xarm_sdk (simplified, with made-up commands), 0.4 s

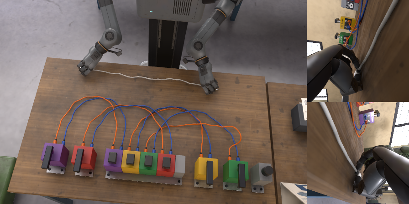R 267 -398 5, 5 -68 -73, 96 -18 23, 5, tips 16 30 107, 25 60 109, 6 44 75, -13 40 67. L 309 249 5, 20 66 -73, -97 5 -23, 5, tips 16 -30 107, 25 -59 109, 6 -44 75, -13 -41 66. Base. Camera 986 -5 1234, -43 -2 -90, -10 100 2
right.set_servo_cartesian([266.6, -397.5, 5.4, 162.5, 40.3, 68.0])
right.set_gripper_position(45)
right.move_thumb(16.1, 30.2, 107.3)
right.move_index(25.1, 59.6, 109.1)
right.move_middle(5.6, 44.0, 74.9)
right.move_ring(-13.1, 40.4, 66.7)
left.set_servo_cartesian([308.9, 248.8, 5.5, -162.6, 40.5, -81.3])
left.set_gripper_position(41)
left.move_thumb(16.2, -30.3, 107.3)
left.move_index(25.0, -59.0, 109.0)
left.move_middle(5.6, -43.8, 74.8)
left.move_ring(-13.2, -40.7, 66.3)
base.move(0.0, 0.0, 0.0)

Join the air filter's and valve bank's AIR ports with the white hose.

right.set_servo_cartesian([267.3, -394.2, 5.4, 163.1, 40.1, 68.8])
right.set_gripper_position(0)
right.move_thumb(18.2, 33.8, 105.9)
right.move_index(24.9, 55.2, 107.1)
right.move_middle(5.6, 44.0, 75.0)
right.move_ring(-13.3, 40.3, 66.2)
left.set_servo_cartesian([308.4, 248.5, 5.7, -163.1, 40.5, -81.6])
left.set_gripper_position(0)
left.move_thumb(18.3, -36.6, 105.0)
left.move_index(24.9, -51.8, 106.2)
left.move_middle(5.6, -43.8, 73.8)
left.move_ring(-13.4, -40.8, 65.8)
base.move(0.2, 0.0, 0.0)
